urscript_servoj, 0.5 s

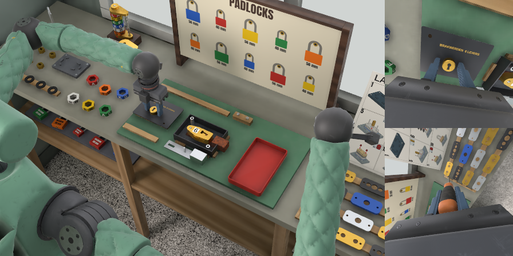R joints -33 85 69 110 90 -100 -108, 570 -697 281, 44 0 -90, -75 -55 -36, 29. L joints 90 27 -84 117 -88 95 -90, 612 -47 42, 0 0 -100, 0 -100 0, 43. Torso joints 458. Camera -283 -877 1361, 52 39 -76, 54 -84 -6
servoj([-0.5803, 1.4767, 1.1985, 1.9193, 1.5729, -1.7381, -1.8898]) # right
rq_move(188) # right
servoj([1.5677, 0.4697, -1.4727, 2.0425, -1.5375, 1.6564, -1.5631]) # left
rq_move(155) # left
set_torso([0.458])

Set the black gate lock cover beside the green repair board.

rq_move(253) # right
servoj([1.5793, 0.4680, -1.4624, 2.0410, -1.5205, 1.6660, -1.5617]) # left
rq_move(152) # left
